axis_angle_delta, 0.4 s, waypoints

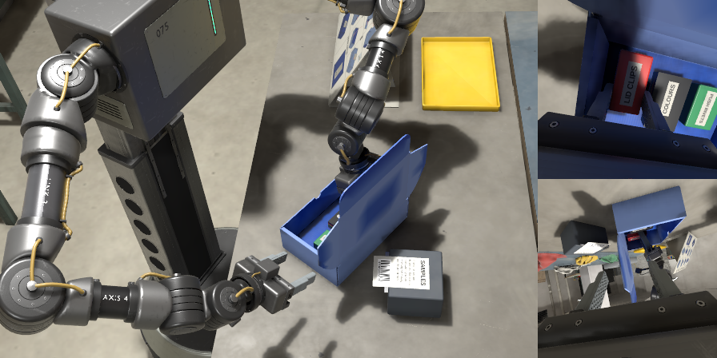R 482 -203 179, 16 87 -47, -98 18 0, 65. L 479 107 34, 26 -5 -96, -19 -98 0, 44. Base. Camera 933 -772 1259, -43 51 -75, 83 55 -11

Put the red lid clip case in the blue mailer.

right position: 0.0 -0.1 0.0; rotation: 0.92 -0.39 0.03 0.1
left position: 0.0 0.0 -1.4; rotation: -0.34 -0.94 0.05 0.5; gripper: 5.2
base: 0.0 0.0 0.0
